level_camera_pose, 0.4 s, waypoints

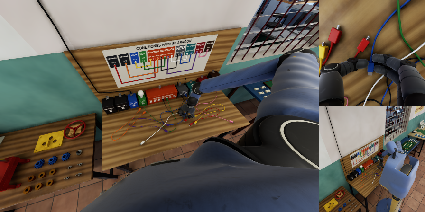R 237 881 516, -5 100 5, -90 -7 43, 10, tips 0 -20 158, 15 9 161, -15 16 160. Base. Head -20 54. Camera 884, 0 81 58, 100 0 0
R559720379495600505410493543010t500500500i500500500m500500500 B500500500 E500500

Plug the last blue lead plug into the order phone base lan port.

R559721379495600505410493543000t500511495i500491495m500489496
